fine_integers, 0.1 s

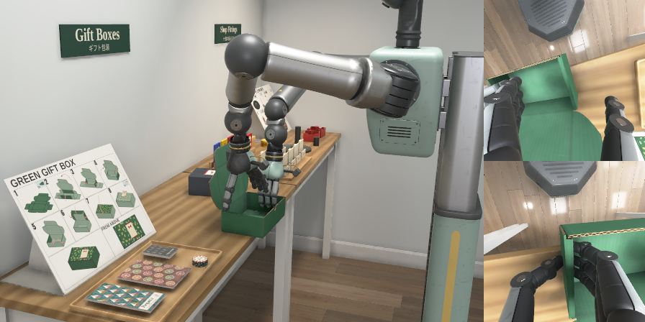R 453 -108 816, 1 13 -99, 2 99 13, 4, tips 0 -9 141, 23 13 146, 0 12 145, -23 12 145. L 474 108 908, -3 -18 -98, 40 90 -17, 126, tips 0 76 145, 23 -74 147, 0 -74 147, -23 -74 147. Base. Camera -15 1545 1408, 32 -91 -25, -94 -33 2
45328,-10774,81583,325,31248,2113,351,0,-887,14133,2303,1269,14627,0,1234,14545,-2303,1204,14486,47402,10840,90777,6398,30563,-2804,12610,0,7598,14521,2303,-7398,14673,0,-7421,14667,-2303,-7378,14664,0,0,0

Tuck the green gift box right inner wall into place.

45257,-11078,80639,325,31073,3505,0,0,-264,14010,2303,390,14244,0,248,14154,-2303,62,14001,46686,9903,90722,9658,29384,-3269,12581,0,7582,14529,2303,-7329,14689,0,-7368,14689,-2303,-7290,14681,-5,-4,3
